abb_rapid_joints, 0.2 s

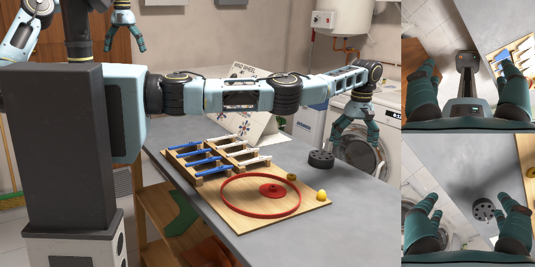R joints 91 94 -80 39 -99 97 34, 226 -780 131, 0 0 -100, 0 100 0, 104, tips 19 -60 131, 19 60 131, -19 60 131, -19 -60 131. L joints 140 -4 -122 50 -31 101 -45, 474 -7 378, 0 0 -100, 0 -100 0, 112, tips 19 66 131, 19 -66 131, -19 -66 131, -19 66 131. Torso joints 688. Base. Camera -786 -337 553, 93 4 -37, 4 -100 0
T_ROB_R: MoveAbsJ [91.0,94.3,-79.7,39.0,-98.8,96.9,34.4], vmax, fine, tool0;
T_ROB_R: g_MoveTo 103.7;
T_ROB_R: Set_thumb [18.9,-60.2,130.9];
T_ROB_R: Set_index [18.6,59.7,131.3];
T_ROB_R: Set_middle [-18.6,59.7,131.2];
T_ROB_R: Set_ring [-18.6,-59.6,131.1];
T_ROB_L: MoveAbsJ [140.5,-4.0,-122.3,50.1,-31.3,101.4,-45.1], vmax, fine, tool0;
T_ROB_L: g_MoveTo 111.7;
T_ROB_L: Set_thumb [18.6,66.1,131.1];
T_ROB_L: Set_index [18.6,-66.1,131.0];
T_ROB_L: Set_middle [-18.6,-66.1,131.0];
T_ROB_L: Set_ring [-18.6,66.1,131.0];
Set_torso [688.1];
Set_base [0.0,0.0,0.0];

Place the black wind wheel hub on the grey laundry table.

T_ROB_R: MoveAbsJ [91.7,93.9,-77.8,44.9,-100.0,99.5,40.3], vmax, fine, tool0;
T_ROB_R: g_MoveTo 104.2;
T_ROB_R: Set_thumb [18.8,-60.4,130.8];
T_ROB_R: Set_index [18.6,60.0,131.2];
T_ROB_R: Set_middle [-18.6,60.1,131.1];
T_ROB_R: Set_ring [-18.6,-60.0,131.0];
T_ROB_L: MoveAbsJ [140.4,-4.0,-122.3,50.1,-31.3,101.4,-45.2], vmax, fine, tool0;
Set_base [-0.1,0.0,0.0];
